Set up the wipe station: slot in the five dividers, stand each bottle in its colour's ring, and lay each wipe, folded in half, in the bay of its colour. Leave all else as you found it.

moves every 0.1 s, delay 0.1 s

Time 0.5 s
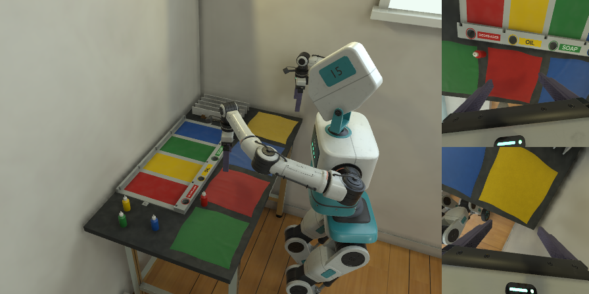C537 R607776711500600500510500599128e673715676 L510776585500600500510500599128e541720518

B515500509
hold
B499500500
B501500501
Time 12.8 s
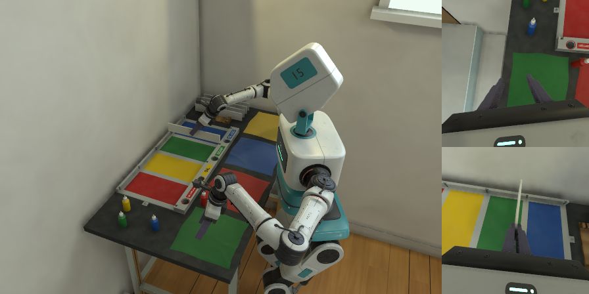C537 R467795663447582522539500592005e562743690 L486781490466594504514501599064e555729429

R482500459
R482499459
R482500459
R482500459
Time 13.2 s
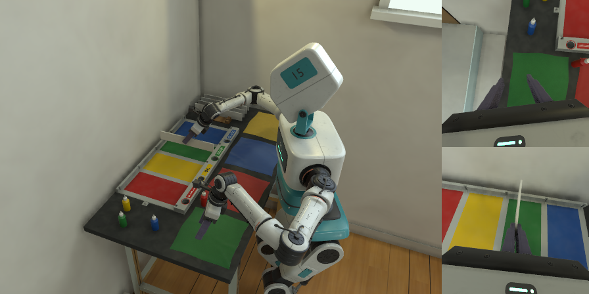C537 R458795643448582522539500592005e546749681 L486781490466594504514501599064e555729429

R482500459
R482500459e469503471
R483500459500500501500e471500470
R482499459
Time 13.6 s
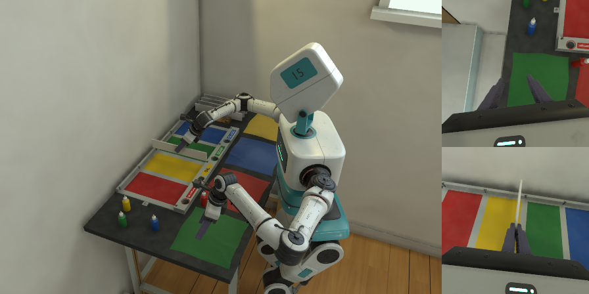C537 R450795625447582523540500592005e531750668 L486781490466594504514501599064e555729429

R482500459
R482500460
R483500459
R483500459
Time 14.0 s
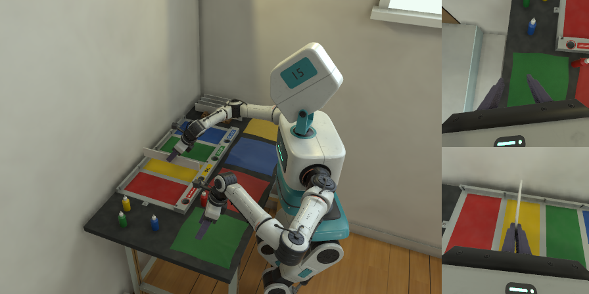C537 R442795609447582522540500592005e520751652 L486781490466594504514501599064e555729429

R482499459
R482499459e485494459
R482500459e488494458
R482500459e490494455
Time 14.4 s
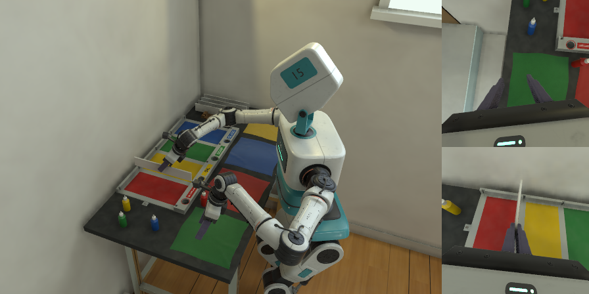C537 R433795588448582523540500592005e513750633 L486781490466594504514501599064e555729429

R482499459
R482499459
R483500462
R485502466
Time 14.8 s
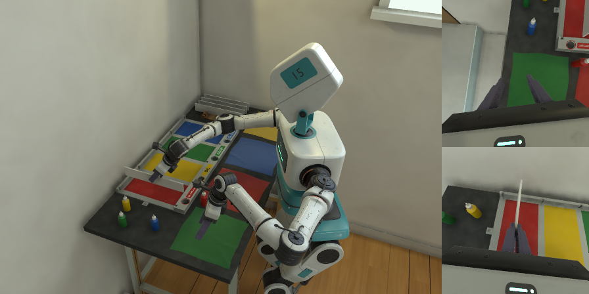C537 R425795571448582523540500592005e512746610 L486781490466594504514501599064e555729429

R489507475
R493510485
R496511494
R499508498
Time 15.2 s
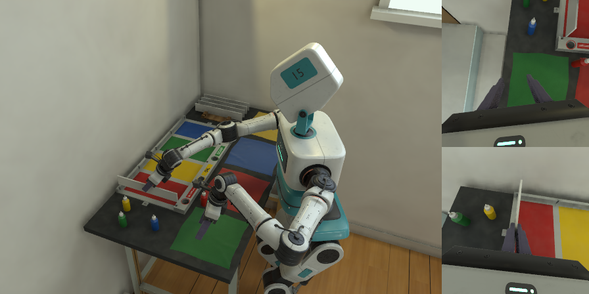C537 R422799563447582522539500592005e514746598 L486781490466594504514501599064e555729429

R500504500
hold
hold
hold
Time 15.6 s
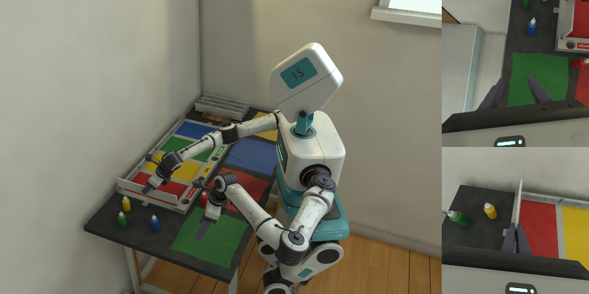C537 R422800563447582522539501592005e514747598 L486781490466594504514500599064e555729429

R500502500
R500504499
R500505499
R500504500
R500503500
